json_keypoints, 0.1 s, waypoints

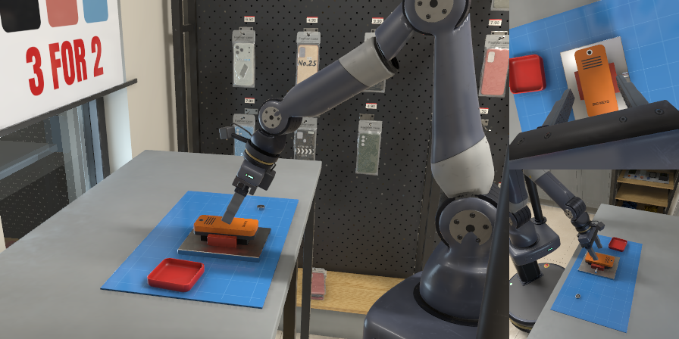R 475 189 87, 36 24 -90, 60 -80 2, 72. Camera -278 862 518, 68 -66 -32, -70 -72 0
{"arm": {"points": [431.6, 160.6, 194.7, 447.7, 226.4, 85.5, 502.4, 152.5, 87.8]}}

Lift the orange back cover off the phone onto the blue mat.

{"arm": {"points": [432.4, 163.9, 191.8, 449.6, 231.2, 83.7, 502.6, 155.9, 84.4]}}
